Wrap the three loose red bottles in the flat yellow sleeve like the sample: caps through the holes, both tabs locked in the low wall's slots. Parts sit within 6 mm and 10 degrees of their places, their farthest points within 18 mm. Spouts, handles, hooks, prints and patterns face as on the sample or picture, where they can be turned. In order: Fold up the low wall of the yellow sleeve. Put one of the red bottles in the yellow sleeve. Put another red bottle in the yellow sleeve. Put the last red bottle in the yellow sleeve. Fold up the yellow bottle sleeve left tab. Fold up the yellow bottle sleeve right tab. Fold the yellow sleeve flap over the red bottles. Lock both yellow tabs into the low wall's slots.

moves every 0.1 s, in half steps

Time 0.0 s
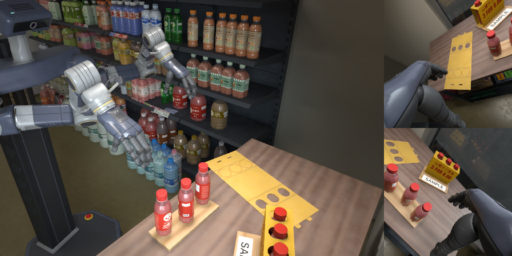C529 R456606406500600500589500455096t515488623i521606624m504606625r487607622l472604602e405603468 L485601506500600500411500545096t515512623i521394624m504394625r487393622l472396602e443596579

R496498498 L496498498
R496496498 L496494498
R498486499e501486498 L498484499e501486498
R498472499e501472498 L498470499e500472500
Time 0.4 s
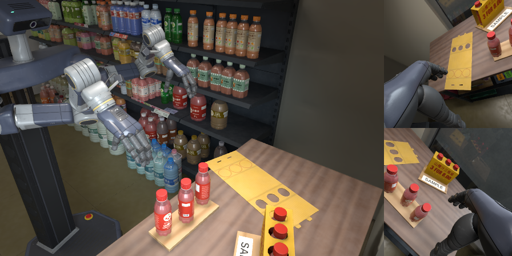C529 R456604406500600500589500455096t515488623i521606624m504606625r487607622l472604602e405602468 L486599506500600500411500545096t515512623i521394624m504394625r487393622l472396602e443594579

R496458500e501462498 L496458500e503462497
R496448500e502454496 L496448500e504456495
R496450498e502454496 L496450498e503454497
R496454498e501456498 L496454498e500456500
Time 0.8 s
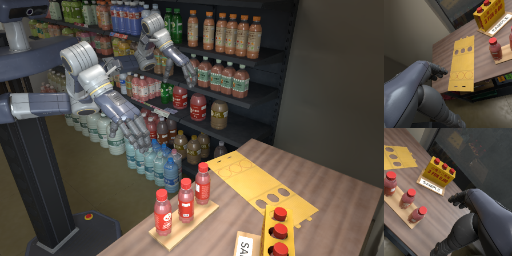C529 R456593406500600500589500455096t515488623i521606624m504606625r487607622l472604602e405592467 L485588506500600500411500545096t515512623i521394624m504394625r487393622l472396602e443585578

R496462498e500462500 L496460498e500462500
R498466499e500466500 L498464499e503466499
R498460499e501462498 L498460499e503462499
R496454498e501456498 L496456498e500458500
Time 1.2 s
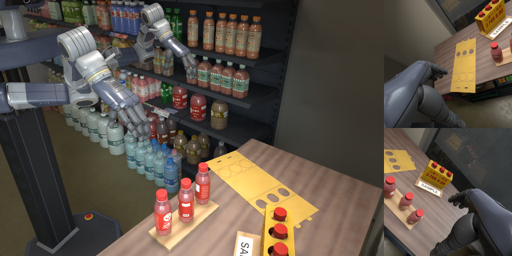C529 R456584406500600500589500455096t515488623i521606624m504606625r487607622l472604602e405583467 L486580506500600500411500545096t515512623i521394624m504394625r487393622l472396602e443576578

R494460499e501462498 L496460500e500462500
R496464500e500464500 L496462500e500464500
R498464499e500464500 L496462498e503464499
R498462499e501462498 L496460498e503462497
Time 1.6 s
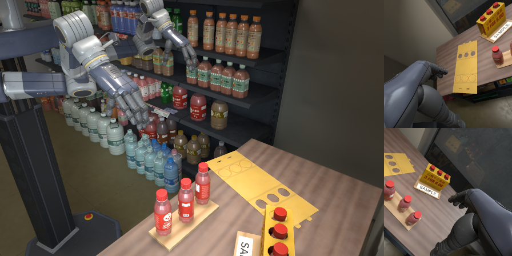C529 R456577406500600500589500455096t515488623i521606624m504606625r487607622l472604602e405575468 L485572506500600500411500545096t515512623i521394624m504394625r487393622l472396602e443567578

R496464498e500464500 L496464498e502464501
R495476498e499474502 L496476498e499474502
R496490500
hold
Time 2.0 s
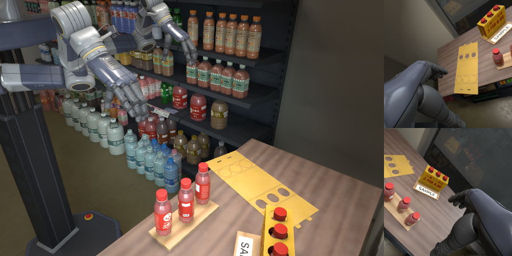C529 R456572406500600500589500455096t515488623i521606624m504606625r487607622l472604602e405569468 L485568506500600500411500545096t515512623i521394624m504394625r487393622l472396602e443562579

R498498499
hold
hold
L496496500
B502504497
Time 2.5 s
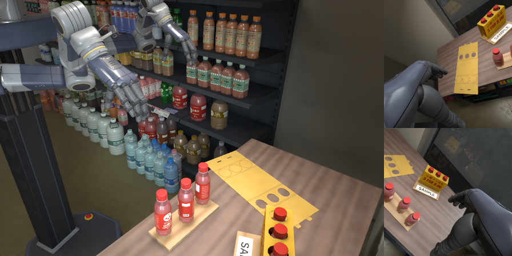C529 R456572406500600500589500455096t515488623i521606624m504606625r487607622l472604602e405569468 L485567506500600500411500545096t515512623i521394624m504394625r487393622l472396602e443562579

B504511493
B507520488
B511527484
B514534479
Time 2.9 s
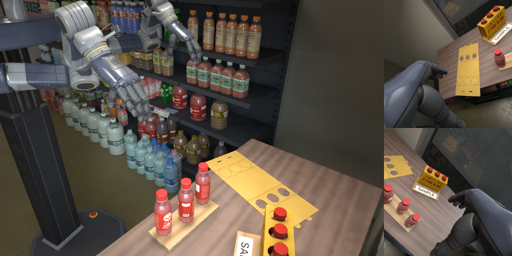C529 R459572407500600500588500452096t515488623i521606624m504606625r487607622l472604602e410569471 L491567507500600500412500548096t515512623i521394624m504394625r487393622l472396602e452562581

B517540475
B519546472
B521550469
B522554466
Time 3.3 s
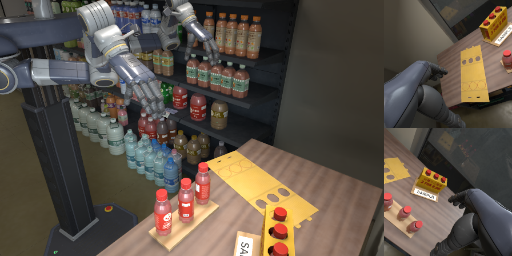C529 R467572411500600500584500446096t515488623i521606624m504606625r487607622l472604602e425569479 L506567508500600500416500554096t515512623i521394624m504394625r487393622l472396602e475562585

B524557464
B525559464
B525559463
B525559463
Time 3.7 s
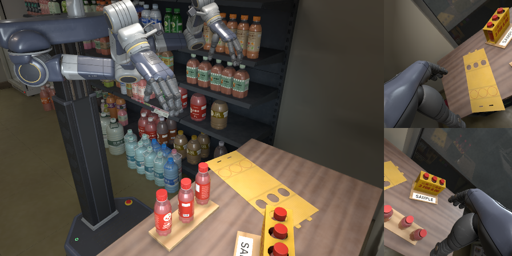C529 R480572416500600500576500435096t515488623i521606624m504606625r487607622l472604602e444569487 L531567507500600500423500564096t515512623i521394624m504394625r487393622l472396602e506562587

B524558464
B523556465
B522552467
B520548470
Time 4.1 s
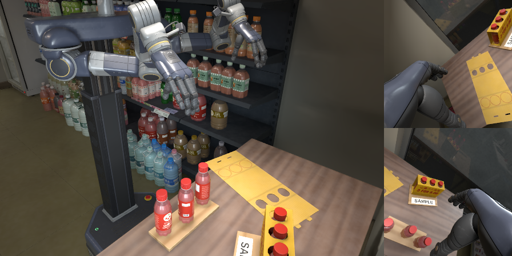C529 R491572419500600500569500428096t515488623i521606624m504606625r487607622l472604602e463569493 L552567503499600500431500572096t515512623i521394624m504394625r487393622l472396602e536562585

B518543474
B515537477
B512530481
B509523485
